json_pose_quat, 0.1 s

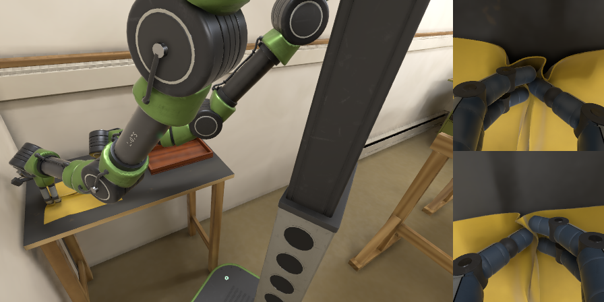R 595 84 838, 0 0 -100, -88 48 0, 0, tips 0 -4 143, 12 9 146, -12 14 145. L 685 250 836, 0 0 -100, 88 -48 0, 0, tips 0 9 143, 12 -2 144, -12 -6 145. Base. Camera -133 499 1526, 40 -72 -57, -85 -52 7
{"right": {"position": [0.595, 0.084, 0.838], "rotation": [0.000, 0.512, -0.859, -0.001], "gripper": 0.000, "thumb": [0.000, -0.004, 0.143], "index": [0.012, 0.009, 0.146], "middle": [-0.012, 0.014, 0.145]}, "left": {"position": [0.685, 0.250, 0.836], "rotation": [0.001, -0.859, -0.512, 0.001], "gripper": 0.000, "thumb": [0.000, 0.009, 0.143], "index": [0.012, -0.002, 0.144], "middle": [-0.012, -0.006, 0.145]}, "base": [0.000, 0.000, 0.000]}

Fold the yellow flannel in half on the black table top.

{"right": {"position": [0.596, 0.086, 0.850], "thumb": [0.000, -0.001, 0.142], "index": [0.012, 0.004, 0.144], "middle": [-0.012, 0.013, 0.145]}, "left": {"position": [0.683, 0.248, 0.848], "rotation": [0.002, -0.859, -0.512, 0.001], "thumb": [0.000, 0.005, 0.142], "index": [0.012, 0.001, 0.144], "middle": [-0.012, -0.004, 0.144]}}
